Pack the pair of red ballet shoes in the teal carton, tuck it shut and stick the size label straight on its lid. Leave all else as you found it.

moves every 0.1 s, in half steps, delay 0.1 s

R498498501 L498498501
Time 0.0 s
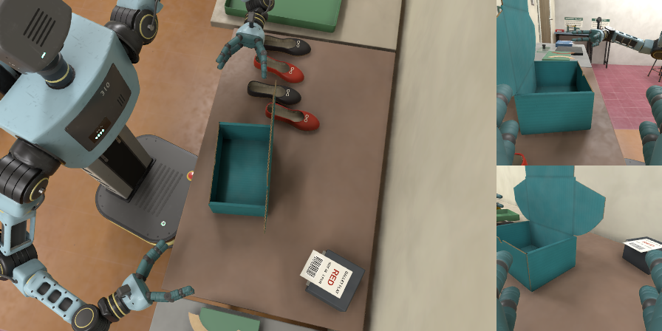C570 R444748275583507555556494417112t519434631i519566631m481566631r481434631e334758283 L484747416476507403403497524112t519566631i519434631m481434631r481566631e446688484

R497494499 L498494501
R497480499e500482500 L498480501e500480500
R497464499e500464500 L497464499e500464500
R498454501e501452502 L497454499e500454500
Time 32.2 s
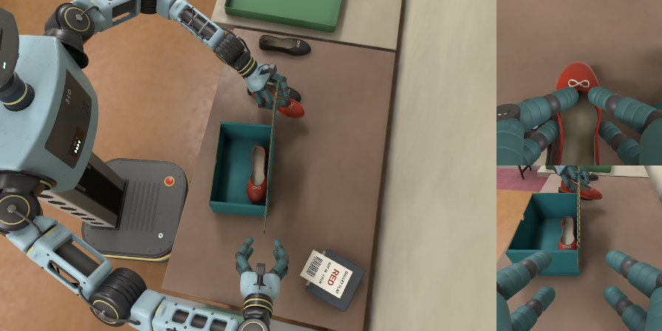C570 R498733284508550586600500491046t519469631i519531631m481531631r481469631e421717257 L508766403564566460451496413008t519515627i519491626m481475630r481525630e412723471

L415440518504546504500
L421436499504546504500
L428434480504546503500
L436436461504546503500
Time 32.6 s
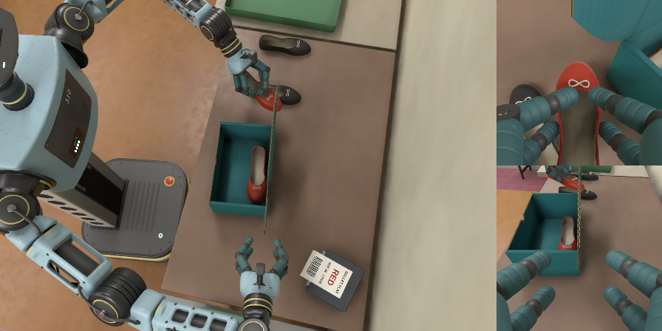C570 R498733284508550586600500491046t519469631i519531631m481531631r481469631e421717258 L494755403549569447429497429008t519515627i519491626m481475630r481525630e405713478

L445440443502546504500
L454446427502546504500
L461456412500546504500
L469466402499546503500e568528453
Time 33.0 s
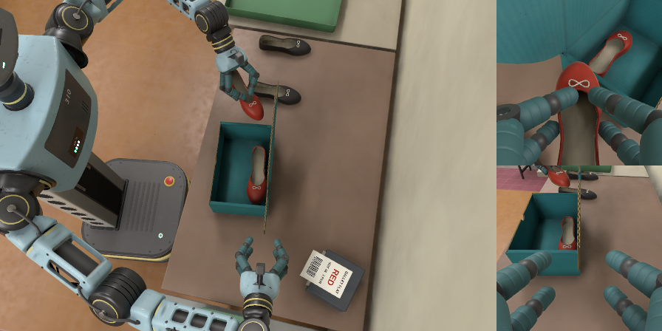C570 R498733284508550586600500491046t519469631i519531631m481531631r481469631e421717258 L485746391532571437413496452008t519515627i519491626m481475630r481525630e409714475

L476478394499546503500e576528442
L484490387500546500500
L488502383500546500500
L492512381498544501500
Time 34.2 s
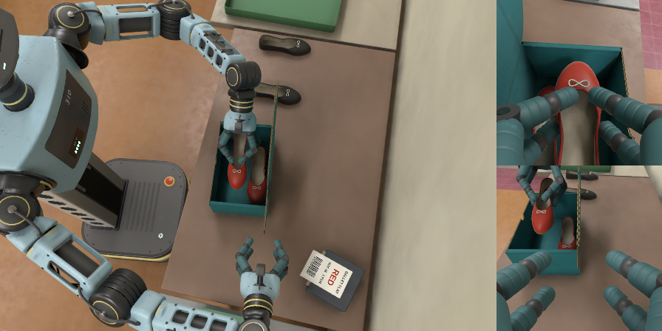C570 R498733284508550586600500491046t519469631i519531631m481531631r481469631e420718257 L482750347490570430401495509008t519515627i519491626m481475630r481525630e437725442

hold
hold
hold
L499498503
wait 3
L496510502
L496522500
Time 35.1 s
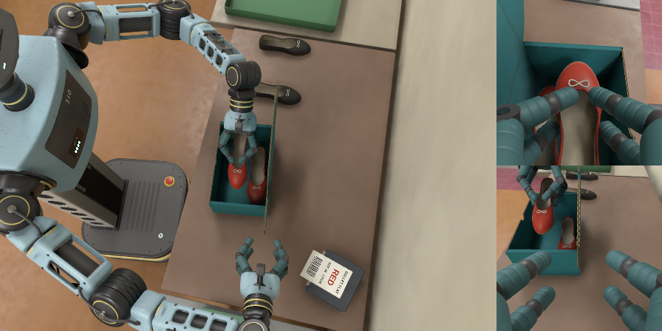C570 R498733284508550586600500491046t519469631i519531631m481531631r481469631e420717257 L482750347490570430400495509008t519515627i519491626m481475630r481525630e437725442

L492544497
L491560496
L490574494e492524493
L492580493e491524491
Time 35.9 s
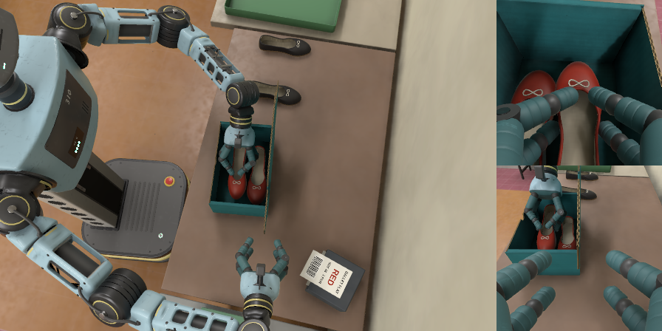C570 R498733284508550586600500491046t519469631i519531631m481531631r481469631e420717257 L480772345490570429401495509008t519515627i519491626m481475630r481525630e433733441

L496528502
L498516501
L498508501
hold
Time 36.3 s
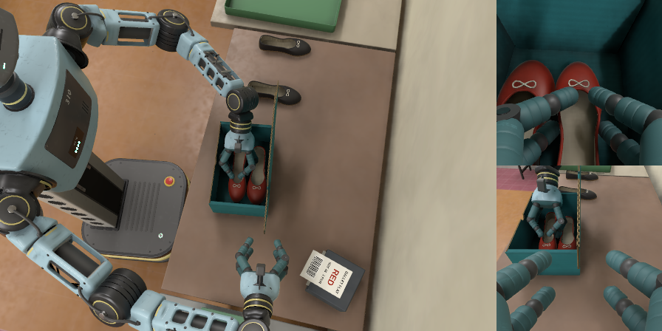C570 R498733284508550586600500491046t519469631i519531631m481531631r481469631e420717257 L480777345490570430401495509008t519515627i519491626m481475630r481525630e432735440

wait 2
Lt500501500i500499500
Lt500504502i500495502m500513497r500488497
Lt500511503i500485504m500502500r500498500
Lt500514503i500480505m500495501r500505501
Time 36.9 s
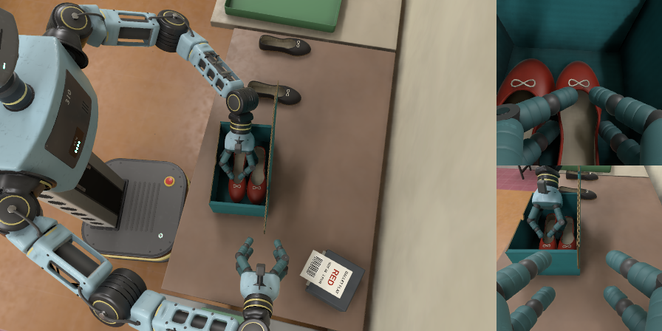C570 R498733284508550586600500491046t519469631i519531631m481531631r481469631e420717257 L480777345490570430401495509013t519517629i519489627m481474630r481526630e432735440

Lt500512502i500482504m500495501r500506501
Li500489502m500495500r500505500
Li500495500m500497500r500503500
Lm500499500r500501500
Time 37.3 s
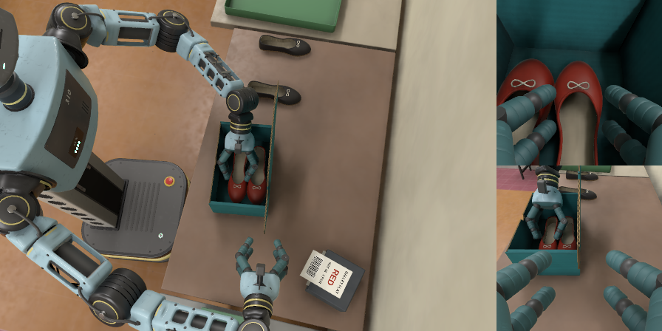C570 R498733284508550586600500491046t519469631i519531631m481531631r481469631e420717257 L480777345490570430401495509045t519531631i519470631m481469631r481531631e432735440

L498498501
L499490503
L499480503
L502466508
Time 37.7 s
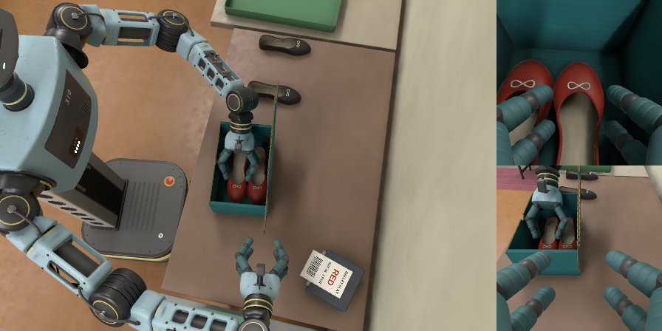C570 R498733284508550586600500491046t519469631i519531631m481531631r481469631e421717257 L480776345490570430400495509046t519531631i519469631m481469631r481532631e432734440

L502450513
L506434526499498498500
L511426544496496496500
L513422563493496495500
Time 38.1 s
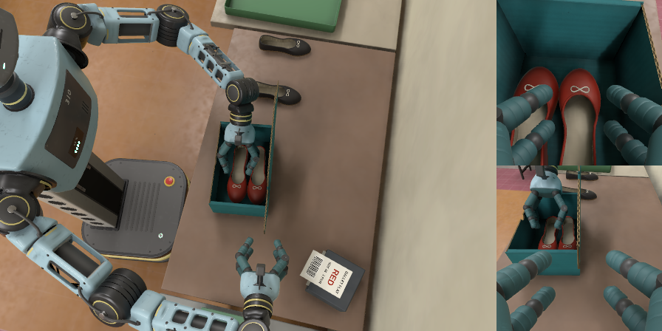C570 R498733284508550586600500491046t519469631i519531631m481531631r481469631e421717257 L481765349492570429400496507046t519531631i519469631m481469631r481532631e433731444

L517420579492496493500
L518420589492494493500e478466563
L516422595489494492500
L515422597489496492500
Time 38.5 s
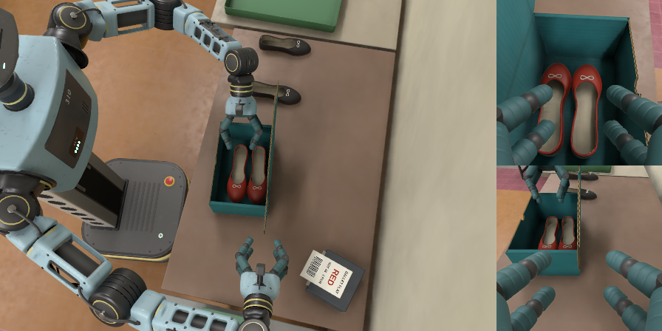C570 R498733284508550586600500491046t519469631i519531631m481531631r481469631e421717257 L484751364498566425400501503046t519531631i519469631m481469631r481532631e428725456

L515424597490498494500
L518426598489498496500
L523430600487498497500
L530436601487500497500
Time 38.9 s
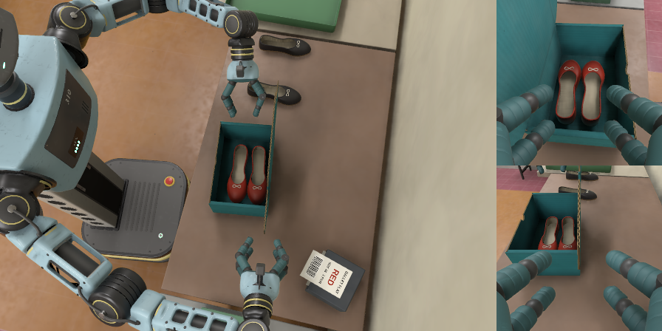C570 R498733284508550586600500491046t519469631i519531631m481531631r481469631e421717257 L488738382502561421400505501046t519531631i519469631m481469631r481532631e422720464

L541446600487502500500
L556462593486506503500
L569480584487508504500
L576498567487508506500
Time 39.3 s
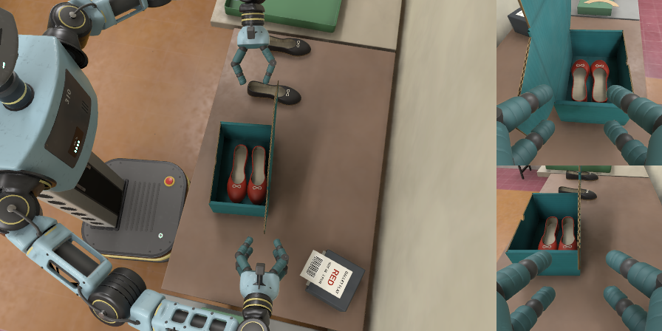C570 R498733284508550586600500491046t519469631i519531631m481531631r481469631e421717257 L497730399499554416400504504046t519531631i519469631m481469631r481532631e425718463

L572512549490508507500
L556518528495506507500
L538518514498504505500
hold
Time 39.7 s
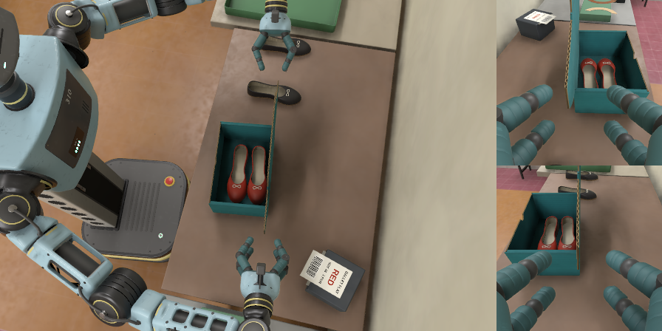C570 R498733284508550586600500491046t519469631i519531631m481531631r481469631e420718257 L508732406493549413400500508046t519531631i519469631m481469631r481532631e435714452

hold
L499500498500500500500
hold
hold
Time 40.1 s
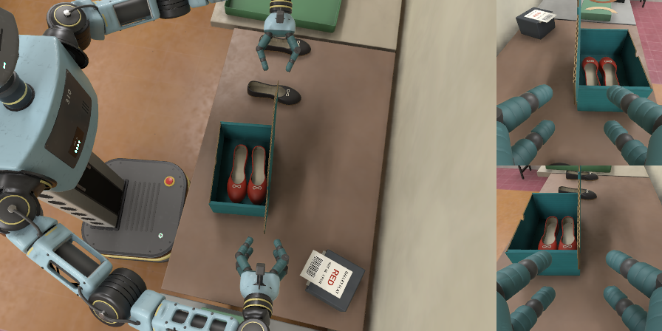C570 R498733284508550586600500491046t519469631i519531631m481531631r481469631e420718257 L509733407493549413400500508046t519531631i519469631m481469631r481532631e437714450

L497500499
Rt500504500i500496500m500496500r500504500 Lt500495500i500505500m500505500r500495500
R496502506 L496502496
R497506513t500504500i500495500m500495500r500505500 L496506488t500495500i500505500m500506500r500495500
R498512523t500504500i500496500m500496500r500504500 L496512475500502500500t500495500i500505500m500506500r500495500
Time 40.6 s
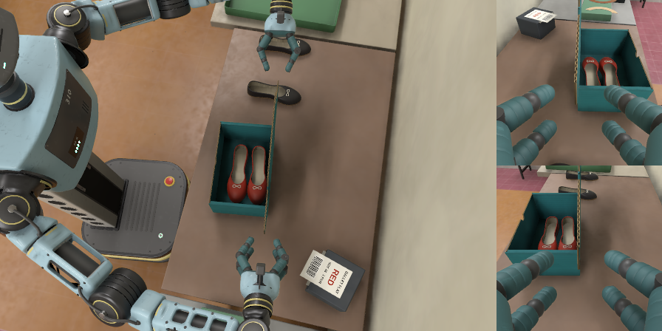C570 R498733285508550586600500491040t519472631i519528631m481528631r481472631e420718258 L509733406493549413400500508039t519527631i519473631m481473631r481528631e437714449

R499518534t500504500i500496500m500496500r500504500 L496518466t500495500i500505500m500506500r500495500
R500524545500502500500t500504500i500496500m500496500r500504500 L497526454t500495500i500505500m500506500r500494500
R501528551t500504500i500496500m500496500r500504500 L496528448t500495500i500505500m500506500r500495500
R500528549t500504500i500496500m500496500r500504500 L495528451500502500500t500495500i500505500m500506500r500495500
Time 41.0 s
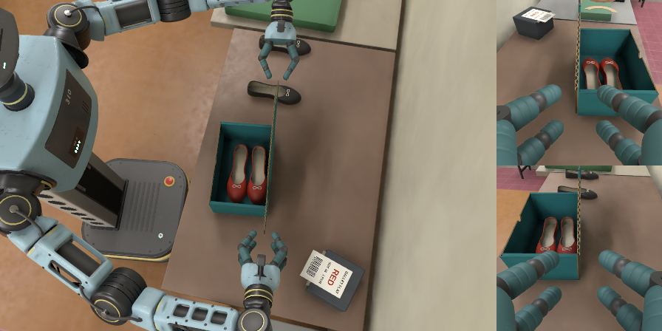C570 R498737291508550586600500491031t519477631i519524631m481524631r481476631e419723258 L509737399492550414400500509027t519521631i519478631m481479631r481522631e437717447

R501524542502502499500t500504500i500496500m500496500r500504500 L495524455t500495500i500505500m500506500r500495500e505508484
R500518531t500504500i500496500m500496500r500504500 L496518466t500495500i500505500m500506500r500495500
R497512521t500504500i500496500m500496500r500504500 L497512477t500495500i500505500m500506500r500495500
R497506513500500500500t500504500i500501500m500501500r500498500 Lt500495500i500505500m500506500r500495500
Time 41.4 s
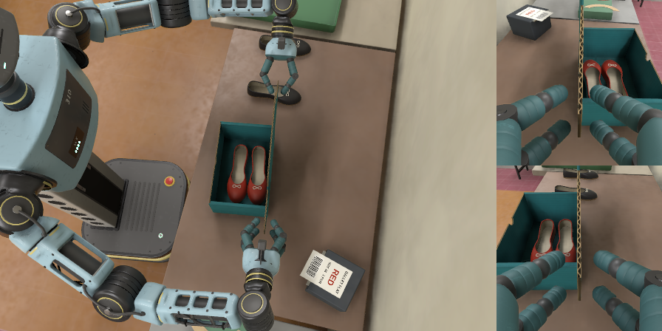C570 R499741298509550586599500490021t519482631i519519631m481519631r481481631e418727260 L509741392491550414401500510016t519515631i519484631m481486631r481517631e438718445

Rt500504500 Lt500494500i500505500m500506500r500495500
R496498502500504500500t500504500 L496498500500496500500t500494500i500505500m500506500r500495500
R492498502500510500500t500504500i500502500m500502500 L491498500500490500500t500494500i500505500m500506500r500495500
R487498502500518500500t500504500 L487498500502482499500t500499500i500505500m500502500r500495500
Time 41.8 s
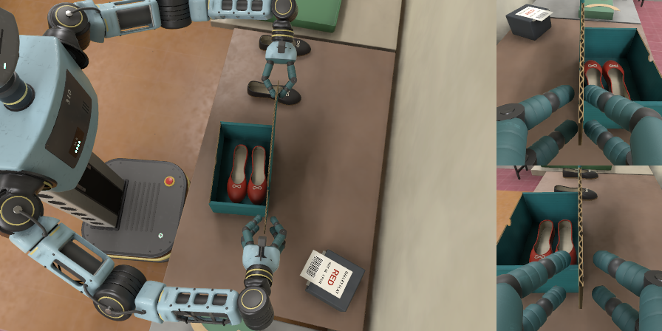C570 R499742299510550586599500488018t519487631i519520631m481520631r481479631e417728259 L509742391492550414400499509004t519509632i519489631m481492632r481511631e437719447

R483500502500526500500t500504500 L482498500500474500500i500505500m500501499r500494500
R479500504500534500500t500504500e438528462 L480498501500466500500t500497499i500501500m500504499r500498500
R478498504500540500500t500504500 L478498500500460500500t500492497i500506497m500512495r500493496
R477498507502542499500t500504500 L475498499500458500500t500487494i500513493m500520490r500487492
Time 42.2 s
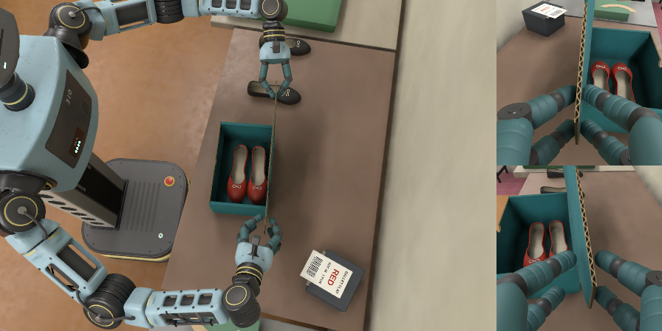C570 R497742300525551583596500471014t519491631i519521631m481521631r481479631e407733252 L507742391507550414400500492000t519509632i519492631m481491632r481508632e427723458

R475500508502542499500t500504500 L474500497499456498500t500485493i500518490m500524487r500483490
R476500510502542499500t500501499i500495499m500495499r500505499 L473500496498456501500
R474500511500544500500t500504497i500488496m500487496r500512496 L473500496498456501500m500523488r500485492
R475498513500544500500t500508495i500482493m500480493r500518493 L472500494498456501500i500516491
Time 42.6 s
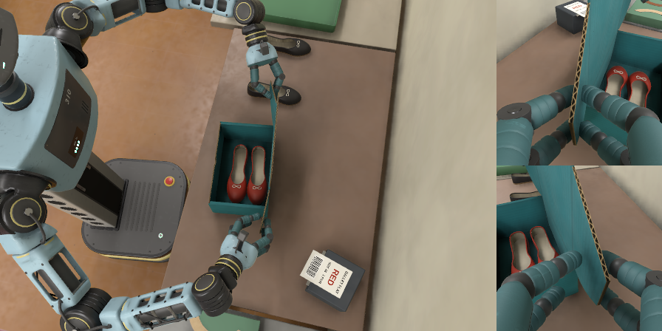C570 R493742301546550573585500447008t519495630i519519630m481521631r481481630e394736246 L503742390530550419406500465000t519507631i519494630m481492632r481506630e416722468

R474498515500542500500i500484494r500516494 L471500492500456500500
R476498519502542499500t500510495i500489496m500485494r500511496 L472502489500456500500
R477500521503542501500i500491497m500487495r500505499 L471502487499458503500
R476500523503544501500 L472504485499458503500
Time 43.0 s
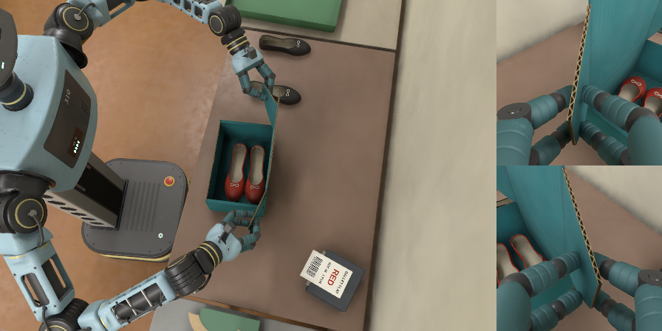C570 R489742303564550558567499426000t519496629i519511628m481514629r481497624e386734242 L499741389551550430419501441000t519507631i519493630m481492632r481506630e410718474

R479500524501544502500 L473504482498456501500
R480500528501544502500 L477504480498456501500
R485500528503544501500 L479502479498456501500e512528483
R487500529502546499500m500489496 L482502478500454500500e522540473
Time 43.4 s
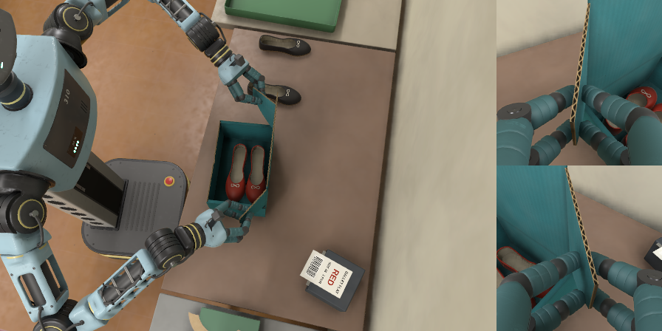C570 R485742307577550539546499411000t519496629i519510628m481513629r481498625e384739244 L494742386567550445437500423000t519507631i519494630m481492632r481506630e409719474

R487500529502546499500 L483502475500452500500e530550462
R488500530502546499500 L484502472499452498500
R489500532502546499500 L486502471499454498500
R491502536501544497500 L485504470498454496500
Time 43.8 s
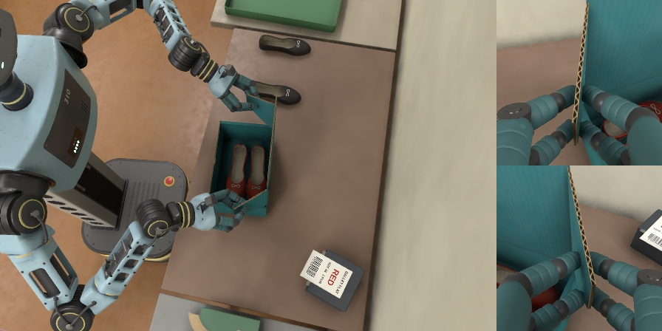C570 R483742312585549517520500402000t519496629i519510628m481513629r481498625e389749255 L491742382580550466460500408000t519507631i519494630m481492632r481506630e415729466

R489504537502544495500e540540576 L485504470497456495500m500523487r500486493
R488508535501540488500 L482510469496460488500
R484512530500534482500i500492497m500491496r500502498 L480514474496464482500e504570427
R480520523500524473500 L478522482494474474500e472572445
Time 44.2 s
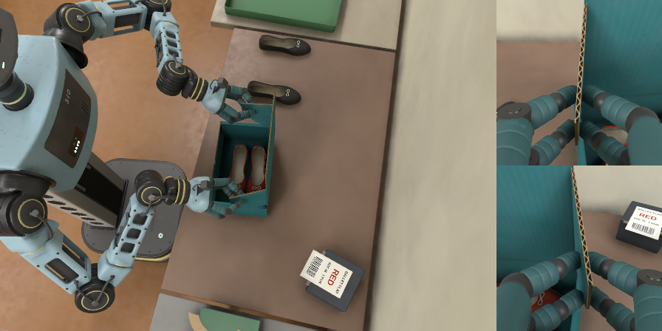C570 R482743317589545494494500400000t519496629i519510628m481513629r481497625e393756267 L489743376588545486484500401000t519507631i519494630m481493632r481506630e419740454

R478526518499514467500 L477528489495482467500e451566469
R478532509496506462500 L477534498496492462500e436552494
R477536503494500461500 L477538503497498459500e430542508
R479534499494496461500e437504478 L480536505498502461500e430532513
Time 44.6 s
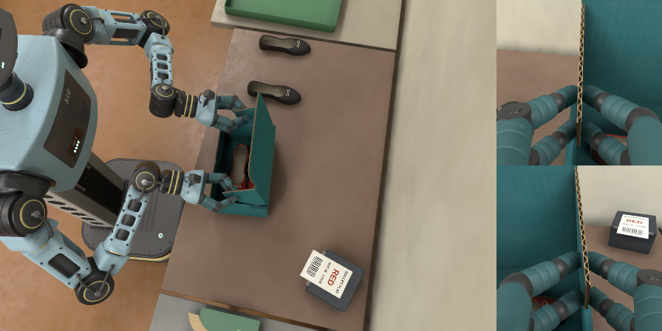C570 R478747320596526486485501401000t519496629i519511628m481512629r481497624e385758267 L485747375596526493493498400000t519507631i519494630m481493632r481507630e409750451

R483532497494494465500e438506488 L483534506498504465500e437526512
R487524497494494474500m500492497r500504498e447508497 L489526505500504473500e450518507
R490518498496494484500e462506501 L491520504500502482500e463514503
Le480508501
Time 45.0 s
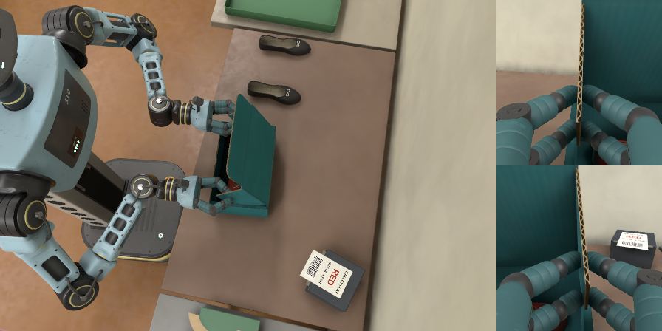C570 R475752320599506489489500401000t519496629i519511628m481512628r481497625e375759265 L482751376599506490490499401000t519507631i519494630m481493632r481507630e400753452

R497504499500500496500m500493498 L498506501500500496500
hold
hold
hold
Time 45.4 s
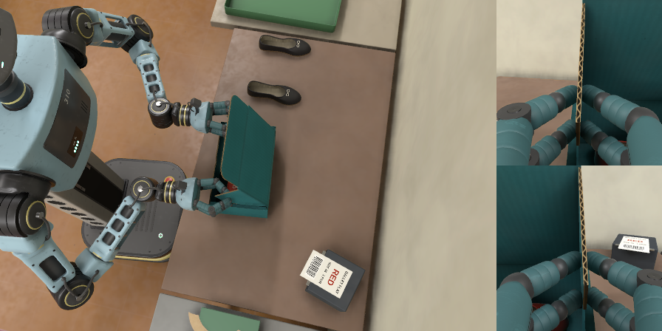C570 R475753320599503489489500401000t519496629i519511628m481512629r481497625e374759266 L482752376599504489489500401000t519507631i519494630m481493632r481507630e399754452

hold
hold
R499498498
R501498497
Rm500494498r500506497
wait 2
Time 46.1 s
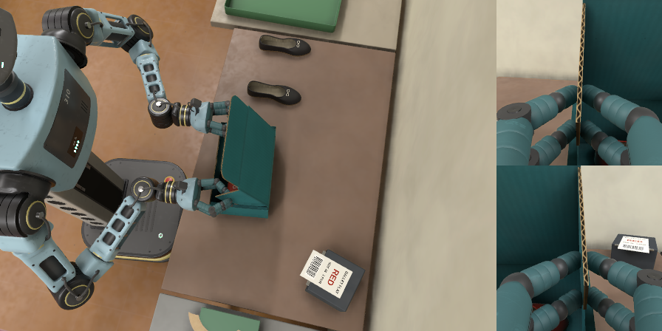C570 R475753320599503489489500401000t519496629i519511628m481512629r481497625e374759265 L482752376599504489489500401000t519507631i519494630m481493632r481507630e399754452

L496500502t500489495i500512494m500517491r500489495e492504497
L493500504t500496498i500504498m500506497r500496498e485508496
L480496505t500501500i500499500m500499500r500501500e471512496
L468490507500498500500t500503500i500497500m500497500r500503500e459516494
L453482513504492498500t500504500i500495500m500495500r500504500e449520492
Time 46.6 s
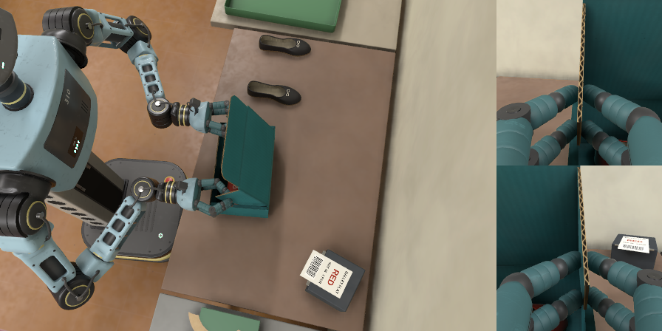C570 R476752320599503489489500401000t519496629i519511628m481512629r481497625e374759265 L480752376599504489489500401001t519509632i519492630m481492632r481509631e394756452

R497500499 L445476519505486497500t500516499i500483500m500483499r500517499
L448472530513478498500t500530497i500472500m500473499r500531498
L462472541518474500500t500536495i500472500m500472499r500538496
L486472552525474505500t500519499r500526498
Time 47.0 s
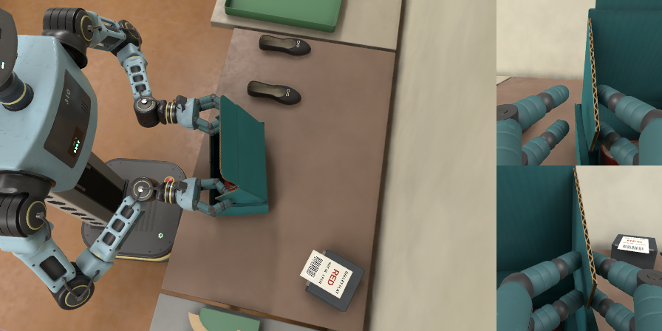C570 R475752320599503489489500401000t519497629i519511629m481512629r481498624e375760265 L471748380600504499498505400043t518532631i519473631m481473632r481530631e387758451

L511472557531478509500t500504501i500490500r500507500
L536470558537488511500t500495502m500496500r500496502
R499500498500500500500 L557466556538498512500r500489502e544468534
Rt500511495i500491495m500490495r500502499 L573456553538506514500i500507500m500507500r500484503e555454544
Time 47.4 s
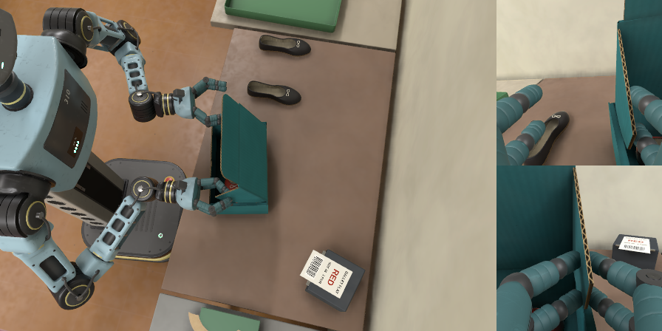C570 R475752321599503490490500400000t519494630i519509628m481510629r481495625e375760266 L473743389599508510507524403076t518551630i519460631m481459631r481559629e391756453

L581446546538514514500t500482501i500516499m500516499r500471503e562444547
L582434539538520512500t500474501i500523497m500523497r500459503e561438546
Ri500499500m500498499r500514495 L581422531537524511500r500458503e563432545
L574414523538526508500i500510498m500510498e564428539
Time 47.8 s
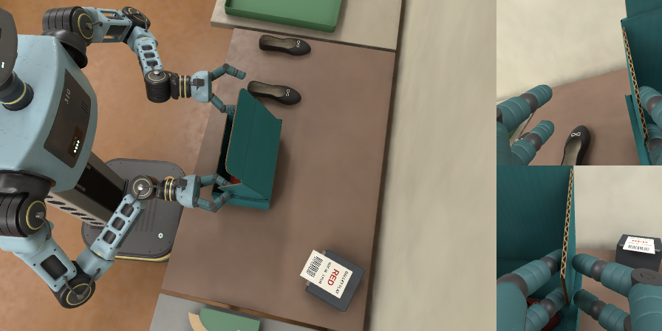C570 R475752322600504491491500400004t519481634i519501624m481502624r481478631e375760266 L487735394599516500493544411063t519555629i519476630m481476630r481567627e401747460

L568406515537526506500e564426530
Rt499529488r500529490 L556400505537526506500t500475501i500499500m500499500r500459503e566426521
R497500499500500500500 L487512502495494498500e489510496
hold
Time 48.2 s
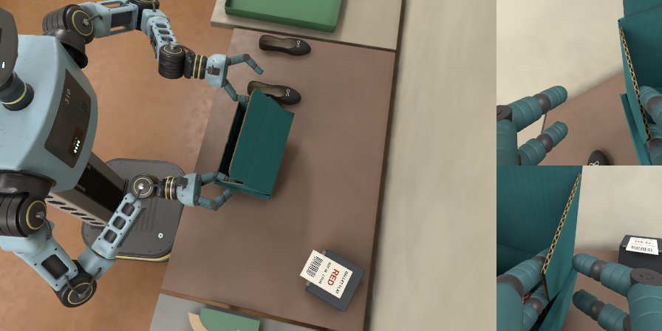C570 R476751323600504492492502400010t519476636i519502625m481501624r481465633e376760267 L497722391597522486476558422059t519556629i519482629m481481629r481567627e410740462

hold
hold
Rt500521491r500521493
L505496515t500488501i500493502m500493502r500474502
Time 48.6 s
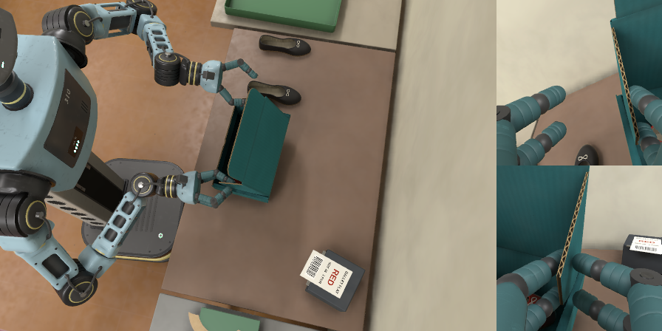C570 R476751325600504493493502400000t519486633i519502625m481501624r481480630e376760268 L492729391598519490482550415052t519548630i519481629m481480629r481559629e406744461

L503498514t500490501i500490502m500490502r500478502
L498500514502494499500t500492501i500488502m500488502r500480502
L494506514499492498500t500492501i500490501m500490501r500481503
L489512514497490499500t500489501i500496500m500496500r500478503
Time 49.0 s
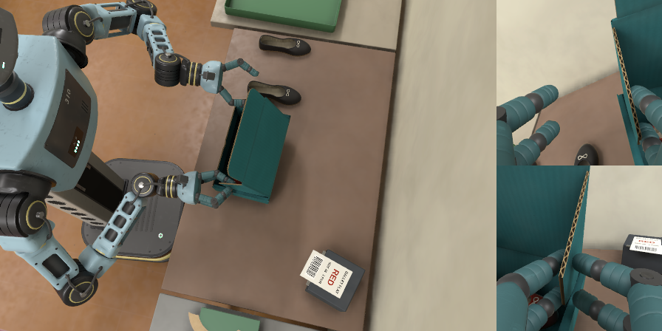C570 R476751325600504493493502400000t519488633i519502625m481501624r481482630e376760267 L491730392598519491483550415064t519551630i519471631m481471631r481562628e405744461

L487516513495490498500t500484501i500505499m500505499r500471503
L483520511493488499500t500479500i500514497m500513497r500463502
L482522509493488499500t500479500i500514497m500514497r500462501
L483522511494488501500i500509498m500509498r500464501
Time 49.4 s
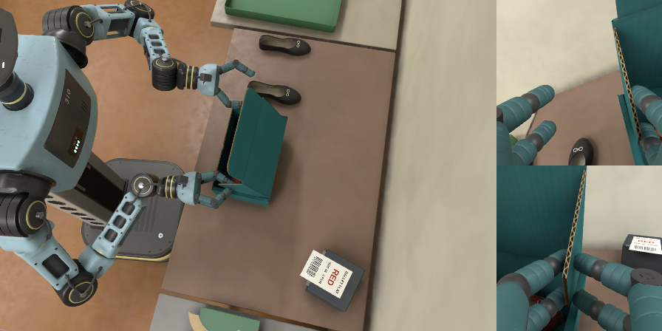C570 R476751324600504493493501400000t519488633i519503625m481501624r481484630e376760267 L488733392598518495487545412055t519547630i519476629m481475629r481559629e401747459

L483522511493488499500t500487501i500499501m500499501r500472502
L483522511493488499500t500492501i500492502m500492502r500478502
L481522507495488498500t500495500i500489502m500489502r500483501
L483520502496490500500t500496500i500489501m500489501r500485501
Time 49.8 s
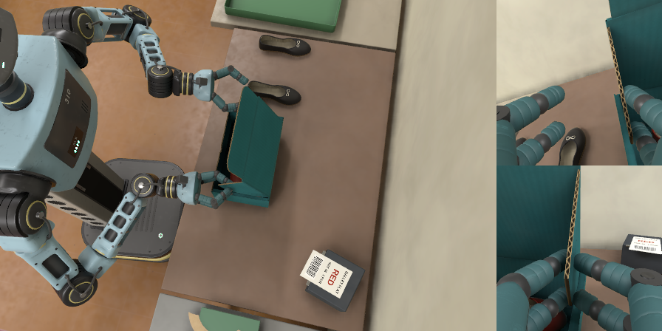C570 R476752324600504493493501400000t519489633i519503625m481502625r481487629e376760267 L485738392598518499492539408052t519545631i519477630m481476630r481556630e397751457

L487516496496490500500t500497500i500491501m500491501r500486501
Ri500497499m500498499r500511496 L489512487i500493501m500493501r500487502
L491508482t500498501e507514479
Rt500515493i500495498m500494498r500508497 L493504477500498500500t500497500i500498500m500498500e512512479
